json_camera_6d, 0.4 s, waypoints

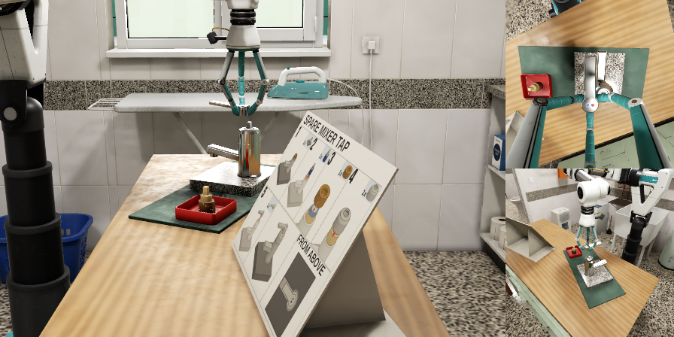R -23 -140 1551, 0 96 27, 81 -16 56, 20, tips 0 -17 199, 15 9 199, -13 8 198. Camera 484, 0 -96 -27
{"arm": {"position": [-0.023, -0.140, 1.551], "rotation": [-0.586, -0.222, 0.779, 0.810, -0.158, 0.565], "gripper": 0.020, "thumb": [0.000, -0.017, 0.199], "index": [0.015, 0.009, 0.199], "middle": [-0.013, 0.008, 0.198]}}

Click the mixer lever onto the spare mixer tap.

{"arm": {"position": [-0.009, -0.135, 1.586], "rotation": [-0.569, -0.270, 0.777, 0.821, -0.125, 0.557], "gripper": 0.006, "thumb": [0.000, 0.007, 0.190], "index": [-0.014, -0.011, 0.185], "middle": [0.015, -0.009, 0.185]}}
